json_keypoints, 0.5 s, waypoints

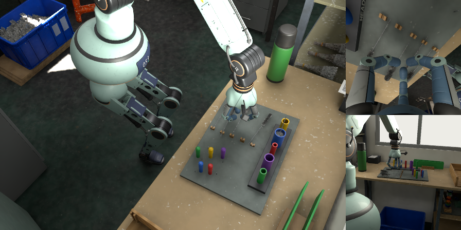R 474 -262 56, 1 0 -100, -97 25 -1, 14, tips 0 -15 132, 13 7 133, -13 8 133. Base. Camera 498 -890 905, -23 55 -80, 96 28 -8
{"arm": {"points": [472.8, -262.0, 175.9, 490.3, -266.7, 56.0, 456.9, -258.1, 55.8], "thumb": [0.0, -15.0, 132.5], "index": [13.4, 7.5, 133.0], "middle": [-13.2, 7.9, 132.6]}, "base": [0.0, 0.0, 0.000]}

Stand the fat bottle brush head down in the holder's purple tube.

{"arm": {"points": [474.2, -254.6, 128.2, 491.9, -261.0, 8.5, 458.4, -252.0, 8.0], "thumb": [0.0, -15.1, 132.0], "index": [13.5, 7.5, 133.0], "middle": [-12.7, 7.5, 132.7]}, "base": [0.1, 0.1, 0.000]}
